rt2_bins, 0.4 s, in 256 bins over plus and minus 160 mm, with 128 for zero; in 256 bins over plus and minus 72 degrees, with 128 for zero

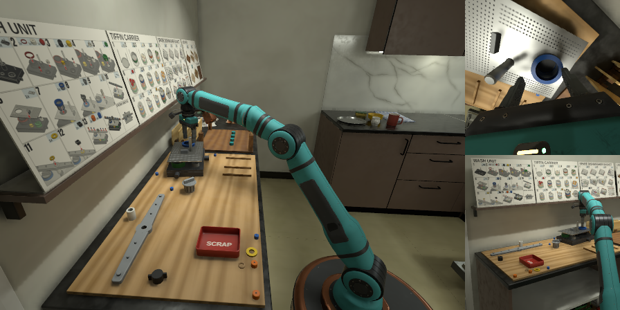R 816 -521 136, 0 1 -100, 68 -73 0, 74. Camera 574 646 579, 1 -91 -42, -100 -2 2

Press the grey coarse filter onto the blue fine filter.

0 100 175 167 127 128 129 195
